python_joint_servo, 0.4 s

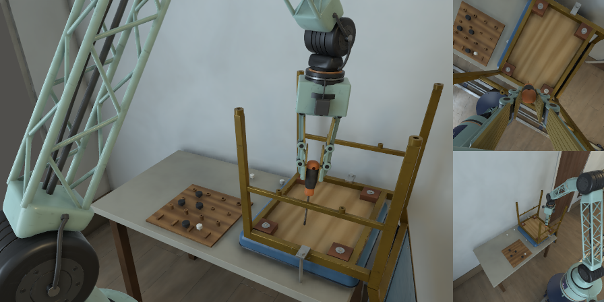R joints 64 28 111 1 45 -39, 321 -589 319, -2 8 -100, -43 -90 -7, 31. Torso joints 46. Base. Camera -447 -189 803, 87 -20 -44, -25 -97 -6
arm.servo_j([1.120, 0.493, 1.944, 0.022, 0.791, -0.689])
arm.gripper.move(0.031)
torso.move(0.046)
base.move(0.000, 0.000, 0.000)

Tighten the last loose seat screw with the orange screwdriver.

arm.servo_j([1.070, 0.486, 1.976, 0.068, 0.766, -1.239])
arm.gripper.move(0.000)
